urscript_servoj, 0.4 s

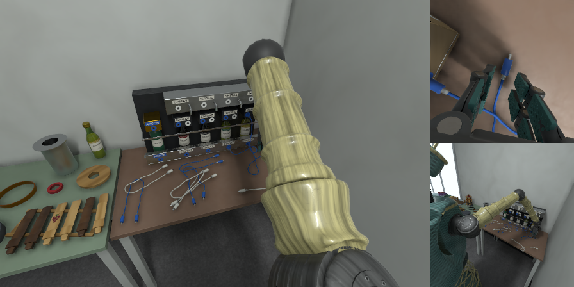R joints 118 35 -37 77 25 -36 33, 583 -868 42, -1 -9 -100, -99 15 -1, 34. Torso joints 639. Base. Head -42 37. Camera 115 -59 761, 59 -53 -60, -67 -74 0
servoj([2.0680, 0.6131, -0.6445, 1.3497, 0.4307, -0.6227, 0.5701])
rq_move(178)
set_torso([0.639])
set_base([0.000, 0.000, 0.0000])
set_head([-0.7344, 0.6458])

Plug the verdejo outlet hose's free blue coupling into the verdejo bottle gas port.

servoj([2.0279, 0.6264, -0.6184, 1.3282, 0.4335, -0.6177, 0.5728])
set_base([0.000, 0.000, -0.0003])
set_head([-0.7317, 0.6459])
